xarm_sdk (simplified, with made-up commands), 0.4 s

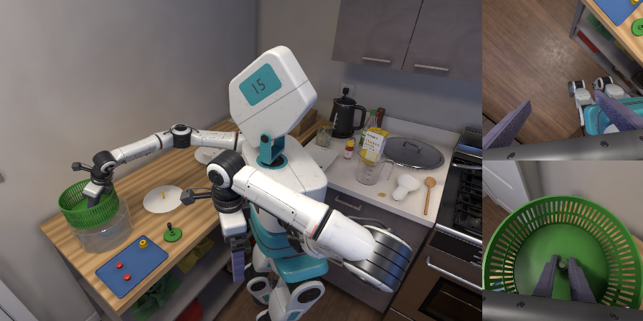R 732 -222 160, 46 -17 -87, -35 -94 0, 23. L 265 262 341, 0 0 -100, 0 -100 0, 128. Base. Camera 335 687 919, -19 -80 -57, -97 24 -2
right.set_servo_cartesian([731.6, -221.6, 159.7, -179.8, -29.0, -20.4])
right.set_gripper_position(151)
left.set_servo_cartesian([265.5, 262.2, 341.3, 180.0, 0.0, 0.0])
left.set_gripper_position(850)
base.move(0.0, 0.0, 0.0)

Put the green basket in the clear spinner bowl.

right.set_servo_cartesian([725.1, -226.3, 130.9, -180.1, -29.5, -19.8])
right.set_gripper_position(3)
left.set_servo_cartesian([265.2, 262.2, 341.4, 180.0, 0.0, 0.0])
